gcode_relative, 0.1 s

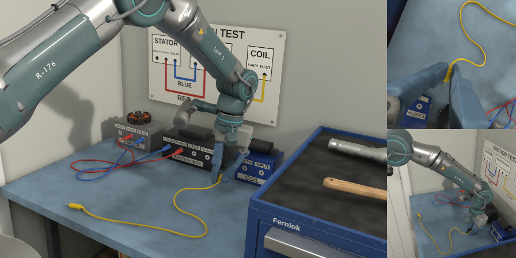R 660 -53 868, -14 7 -99, -35 93 12, 9. Base. Camera -113 -529 1351, 76 54 -36, 59 -81 3

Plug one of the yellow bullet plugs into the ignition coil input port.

G91 G1 X17.4 Y-14.6 Z-2.5 A-0.1 B-1.3 C-4.8 S6.6
